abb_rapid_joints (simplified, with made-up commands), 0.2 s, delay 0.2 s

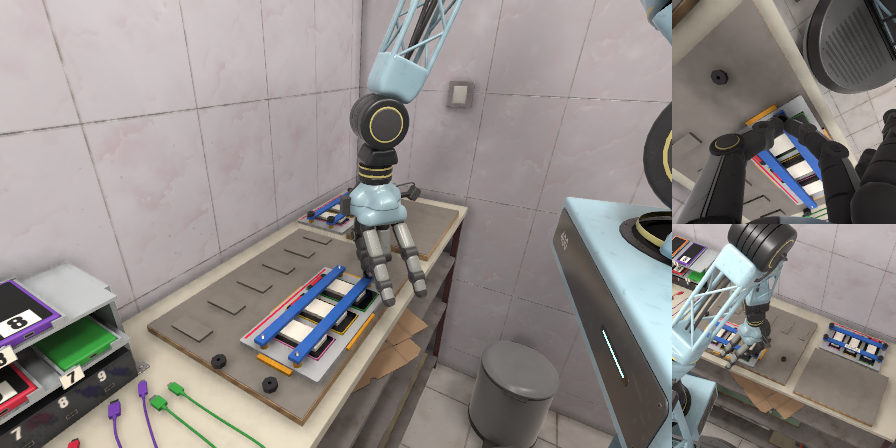R joints 52 35 35 138 -57 22 -101, 457 -150 78, 0 0 -100, -70 71 0, 0, tips 0 -12 176, 30 124 157, 0 9 179, -30 122 160. Torso joints 481. Camera 309 418 447, 33 -84 -43, -93 -37 1
MoveAbsJ [51.6,34.5,34.6,138.1,-57.4,22.4,-101.0], v10, fine, tool0;
g_MoveTo 0.0;
Set_thumb [0.0,-12.5,176.1];
Set_index [30.3,124.2,156.7];
Set_middle [0.0,9.5,178.6];
Set_ring [-30.3,121.7,159.7];
Set_torso [480.7];

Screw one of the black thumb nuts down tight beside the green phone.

MoveAbsJ [43.9,32.3,26.3,137.8,-48.1,18.9,-75.2], v200, fine, tool0;
Set_thumb [0.0,1.6,168.8];
Set_index [30.3,113.6,165.0];
Set_middle [0.0,-12.6,166.4];
Set_ring [-30.3,111.3,168.1];
